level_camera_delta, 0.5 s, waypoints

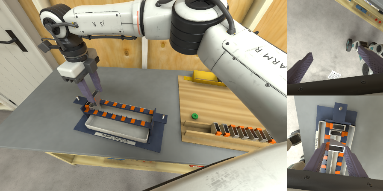R -197 348 316, 0 100 0, 25 0 97, 51. L -462 305 -106, 0 100 0, 83 0 56, 128. Base. Head -17 48. Camera 540, 0 75 66, 100 0 0

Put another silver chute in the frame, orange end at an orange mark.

R495544503499500498490 L500500500 B500500500 E501500
